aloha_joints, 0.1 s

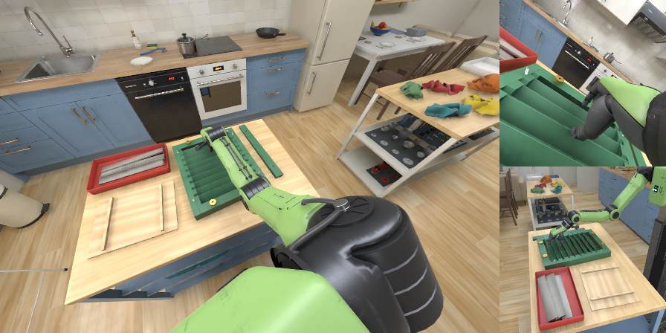R joints 38 5 63 -50 6, 731 -220 66, 23 -2 -97, 96 -13 23, 32, tips 15 14 125, 15 79 125, 6 43 74, -10 40 66. Torso joints 766. Base. Head -35 52. Camera 111 -43 664, 51 -35 -79, -57 -82 0
[0.655, 0.096, 1.098, -0.877, 0.108, 0.33, 0.015, 0.014, 0.125, 0.015, 0.079, 0.125, 0.006, 0.043, 0.074, -0.010, 0.040, 0.066, 0.766, 0.000, 0.000, 0.000, -0.609, 0.906]

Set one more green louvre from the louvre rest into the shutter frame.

[0.748, 0.093, 1.054, -1.047, 0.101, 0.33, 0.015, 0.014, 0.125, 0.015, 0.079, 0.126, 0.006, 0.043, 0.074, -0.010, 0.040, 0.066, 0.766, 0.000, 0.000, 0.000, -0.608, 0.906]
